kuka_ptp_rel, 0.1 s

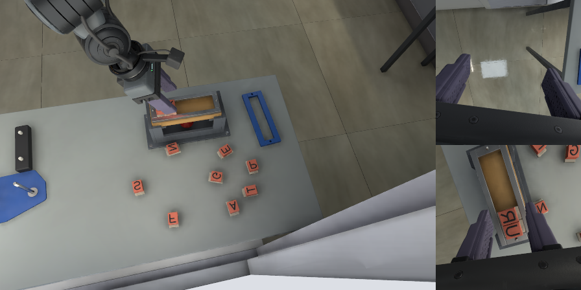R joints 52 88 -116 107 -16 4 -148, 220 -420 974, 13 37 -92, 92 -40 -3, 44. L joints 79 28 -94 93 -71 -13 -57, 506 91 1130, 11 -13 -99, -49 -87 6, 94. Torso joints 682. Base. Camera 564 -507 1536, -33 22 -92, 45 89 5

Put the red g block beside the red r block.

R: PTP_REL {A1 0.13, A2 -0.90, A3 0.53, A4 0.49, A5 -0.59, A6 -2.53, A7 4.60}
